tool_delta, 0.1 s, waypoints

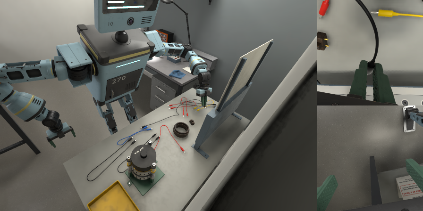R -542 847 560, 1 100 2, 72 -2 69, 110. L 411 699 846, 17 91 -38, 91 0 41, 11. Base. Camera 1563, 6 66 75, 100 -9 0

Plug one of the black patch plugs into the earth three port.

R499500500 L483616507482482468489 B500500500
